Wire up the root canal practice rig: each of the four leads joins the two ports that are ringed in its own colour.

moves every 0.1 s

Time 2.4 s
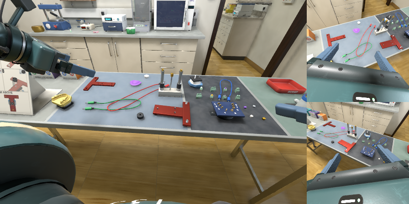C539 R568533300467541585586476545110e625567221 L445539343537560571581516444110e380563282 E527539

hold
R500499500 L500499500
R500494500e500494500 L500495500e500494500
R500489500e500488500 L500489500e500488500
R500483500e500483500 L500483500e500483500
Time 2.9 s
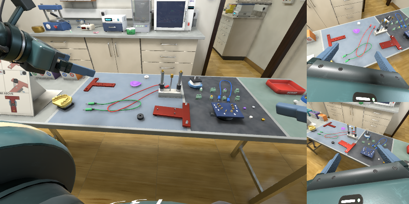C539 R568533300467541585586476545110e625566221 L445539343537560571581516444110e380562282 E527539

R500479500e500479501 L500478500e500479501
R500474500e500476503 L500474500e500475503
R500475500e500476502 L500475500e500476502
R500476500e500477501 L500476500e500477501
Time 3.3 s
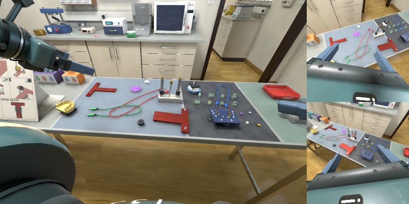C539 R569532300467541585586476545110e625566222 L445538343537560571581516444110e380561283 E527539

R500478500e500478500 L500478500e500478499
R500479500e500479499 L500479500e500479499
R500477500e500477500 L500477500e500477500
R500477500e500476500 L500477500e500477500
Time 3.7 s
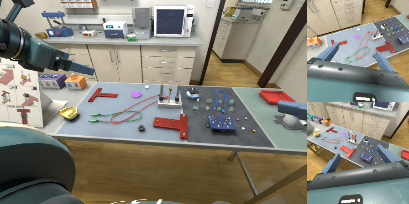C539 R569532300467541585586476545110e625566222 L445538343537560571581516444110e380561283 E527539

R500477500e500477500 L500477500e500477500
R500478500e500478500 L500478500e500478500
R500478500e500478500 L500478500e500478500
R500479500e500478500 L500479500e500479500
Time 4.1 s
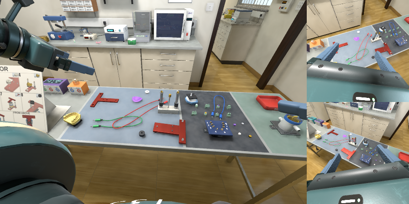C539 R569532300467541585586476545110e625566223 L445537343537560571581516444110e380561283 E527539

R500479500e500479500 L500479500e500479500
R500480500e500480500 L500480500e500480499
R500479500e500480500 L500480500e500480499
R500479500e500479500 L500480500e500480500
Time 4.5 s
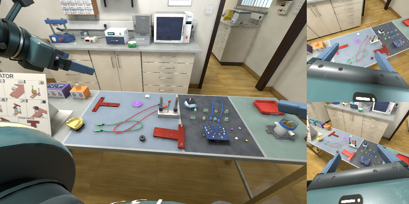C539 R569532300467541585586476545110e625566223 L445537343537560571581516444110e380561283 E527539

R500480500e500480499 L500480500e500480500
R500482500e500481498 L500481500e500480499
R500484500e499483497 L500484500e500483497
R500488500e499486496 L500488500e500487496
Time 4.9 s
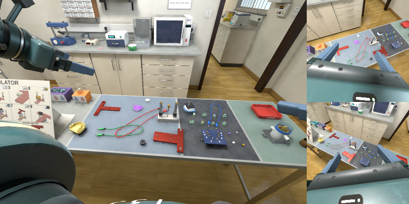C539 R569532300467541585586476545110e625567222 L445538343537560571581516444110e380562283 E527539

R500494500 L500494500
hold
R500500500
hold
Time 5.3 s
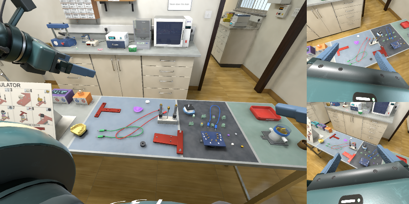C539 R569533300467541585586476545110e625567221 L445539343537560571581516444110e380563282 E527539

hold
E496500
L500500500 E476503
E446506
E418509
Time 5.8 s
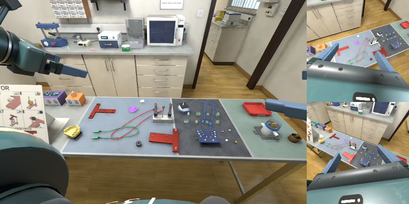C540 R563533305460541582582476552110e625567231 L436539339532560573585516450110e376562272 E522540

E406510
E417509
E446506
hold
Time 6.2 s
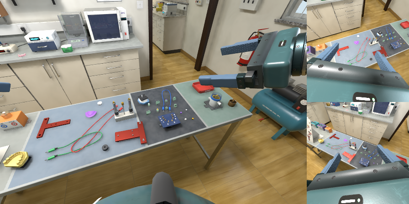C542 R533532323435541563559476577110e616566275 L402538311504560580597516483110e369562228 E502542

hold
hold
hold
hold
hold
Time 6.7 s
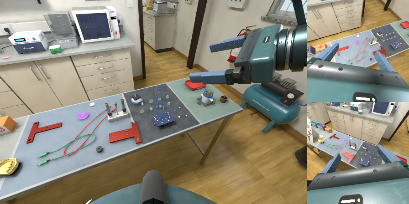C542 R529532324432541561556476579110e615566279 L400538307502560580598516486110e369562223 E500542

R495499503498500498460 L497500500499502498460
R490498507495500496460 L495499500497505497460
R482497512492499493460 L492501501494508495460
R477498514489499490500 L491502502492511493500
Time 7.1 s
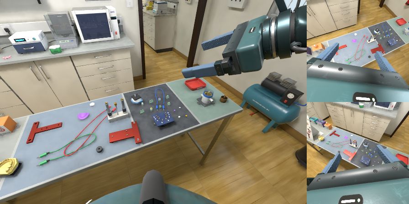C542 R524531327435551556554479581103e610561287 L397538308512564576597510477110e369561224 E500542

R473500513488498489460 L492504504491511493500
R471504511488498488460 L496506505492511494500
R470511507488498488460 L503511506493510495460
R470517502488498488460 L509514508494508496460
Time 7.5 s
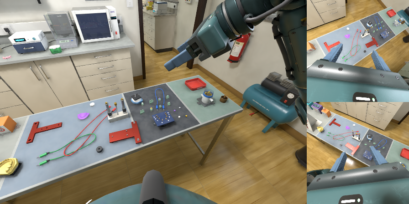C542 R512534331444571543549485586067e596551301 L397541310528571565592498462084e368559225 E500542

R471524496489498489460 L517518510496505498460
R473528492491498491500 L523520511498502499460
R480525491494498493500 L522517509500501500461
R488519492497499496500 L517512507501500500500
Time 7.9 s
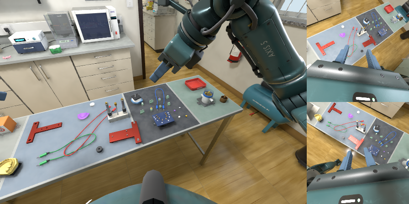C542 R502545329453582533545490589032e585549306 L405549314531572562591496459048e368558226 E500542

R495510495 L509507504
R498504498499500500500 L503502501
hold
hold
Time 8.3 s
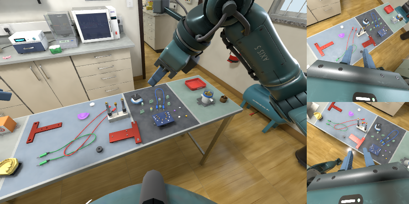C542 R501547328453582532545491589032e584550307 L407550315531572562591496459032e368558226 E500542

hold
B500501501
B501503502
B501506503
B502508504
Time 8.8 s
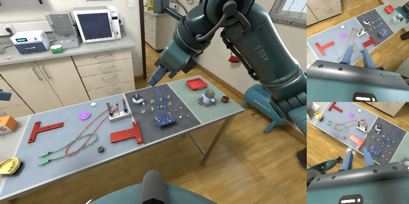C542 R501547328453582532545491589032e585550306 L406550315531572562591496459032e368558226 E500542

B502511505
B503513507
B503515508
B503517509
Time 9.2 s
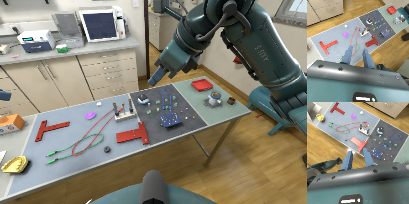C542 R501547328453582532545491589032e585550306 L407550315531572562591496459032e369558226 E500542

B503520510
B504522511
B505524512
B505525513
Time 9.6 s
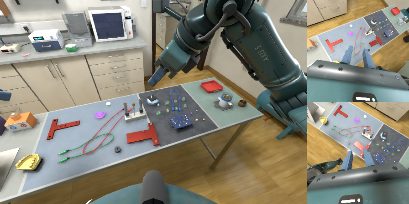C542 R501547328453582532545491589032e586550306 L407550315531572562591496459032e369558226 E500542

R500500500 B505527514
B505529516
B506532517
B506533517
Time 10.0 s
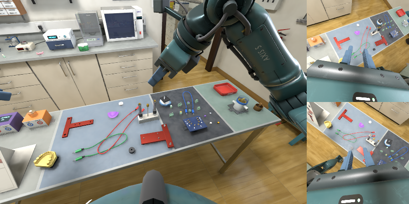C542 R501546328453582532545491589032e587550306 L406550315531572562591496459032e369558226 E500542

B507534517
B507535518
B507537520
B507538520
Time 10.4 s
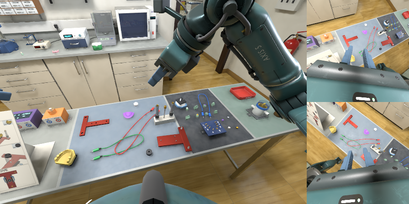C542 R501547328453582532545491589032e587550305 L406550315531572562591496459032e370558226 E500542

B507539520
B507540520
B507541521
B507541521
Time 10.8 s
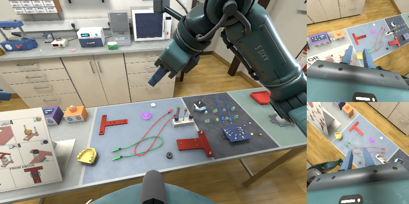C542 R501547328453582532545491589032e587550305 L407550315531572562591496459032e370558226 E500542

B507541521
B508542522
B508542522
B508542522
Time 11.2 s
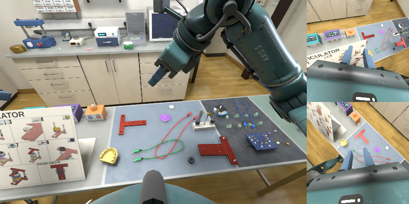C542 R501547328453582532545491589032e587550305 L407550315531572562591496459032e370558226 E500542

B507542522
B507542522
B507541521
B508540521
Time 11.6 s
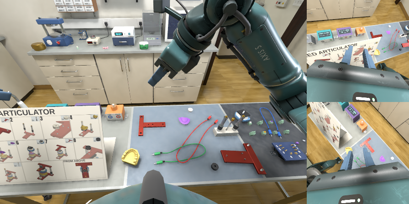C542 R501546328453582532545491589032e587550305 L407550315531572562591496459032e370558226 E500542

B508540521
B507539520
B507538520
B507537519
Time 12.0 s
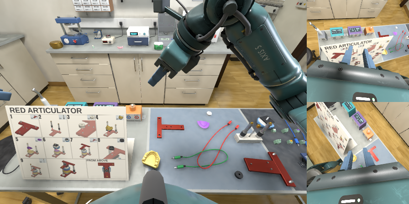C542 R501546328453582532545491589032e587550306 L407550315531572562591496459032e370558226 E500542

B507536519
B506535518
B506533517
B506532517
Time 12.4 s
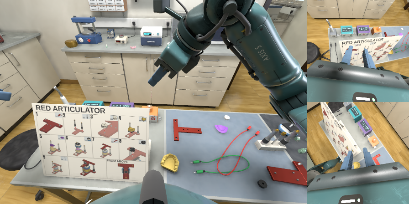C542 R501546328453582532545491589032e587550306 L407550315531572562591496459032e370558226 E500542

B506530516
B505528515
B505526513
B504524512
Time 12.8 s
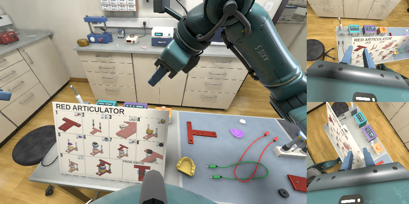C542 R501546328453582532545491589032e586550306 L407550315531572562591496459032e369558226 E500542

B504522512
B504521511
B504518509
B503516508
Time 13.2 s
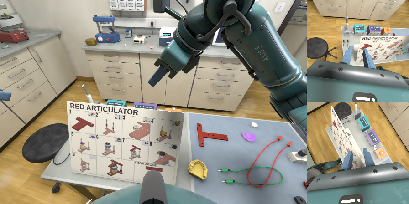C542 R501547328453582532545491589032e586550306 L407550315531572562591496459032e369558226 E500542

B503514507
B502512506
B502509505
B501506504
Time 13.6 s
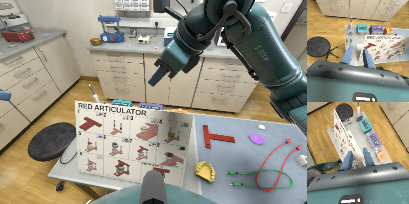C542 R501546328453582532545491589032e585550306 L407550315531572562591496459032e368558226 E500542

B501504502
hold
hold
hold
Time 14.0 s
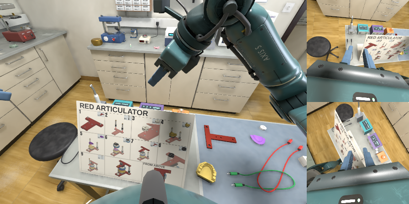C542 R501546328453582532545491589032e584550307 L407550315531572562591496459032e368558226 E500542

R498504502496498501500
R495509504491495503500
R492516507485492504500
R490520509480490505500
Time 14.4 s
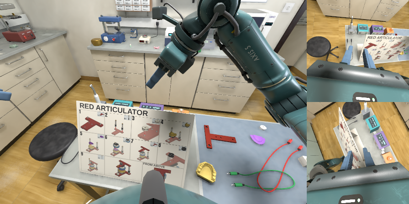C542 R499551330448584515537507593032e583553306 L407550315531572562591496459032e368558226 E500542

R487523510477488505500
R486525509477488504500
R484528508477488503500
R484527505480489502500
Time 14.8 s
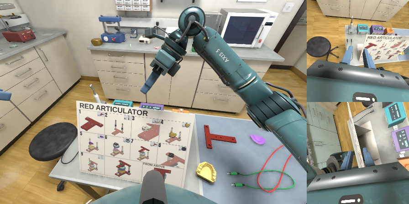C542 R493562334443579477519540590032e575559308 L407550315531572562591496459032e368558226 E500542

R486524502486492501500
R489517499492496501500
R495509499497498500500
hold
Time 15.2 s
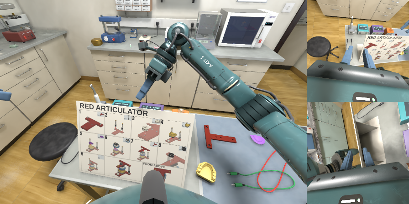C542 R489568334445576465513549586032e568562308 L407550315531572562591496459032e368558226 E500542

R500500500
hold
R499501499500501500494
R495507497
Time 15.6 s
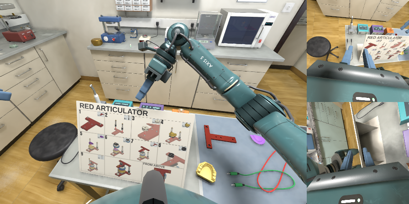C542 R489568334444576466514549586027e568562308 L407550315531572562591496459032e368558226 E500542

R489515494
R483523491
R480527488500501500500
R482524489
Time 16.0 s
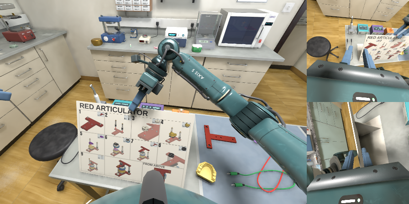C542 R482578330444576466515550586026e566567307 L407550315531572562591496459032e368558226 E500542

R488517492
R494509496
hold
R499500500
hold
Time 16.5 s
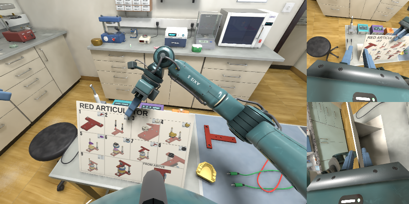C542 R479581328444576466515549586026e565569306 L407550315531572562591496459032e368558226 E500542

R500500500500500500474
hold
hold
hold
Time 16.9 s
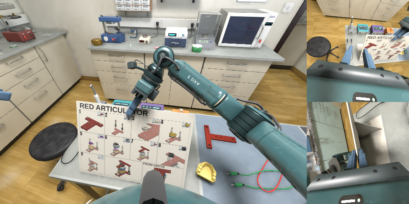C542 R479581328444576466515549586004e565569306 L407550315531572562591496459032e368558226 E500542

hold
hold
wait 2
R500499499
R499493495
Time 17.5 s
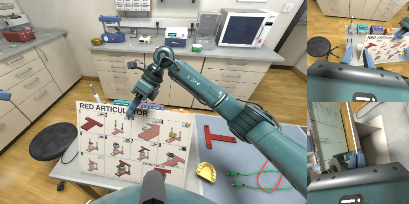C542 R479581328444576466515550586003e565569306 L407550315531572562591496459032e368558226 E500542

R498488489
R497489481e501504498
R497495476e503510495
R497502480
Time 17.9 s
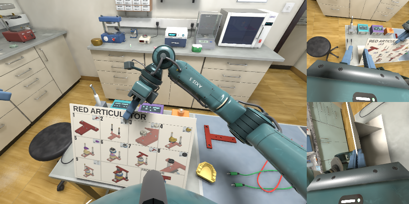C542 R478578320444576467515549586003e565571305 L407550315531572562591496459032e368558226 E500542

R498507489
R499508495
R500505498
R500502499
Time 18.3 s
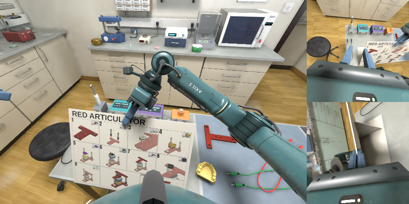C542 R477581318445576466515549586003e566573304 L407550315531572562591496459032e368558226 E500542

R500501500
hold
hold
R500501499500500501529
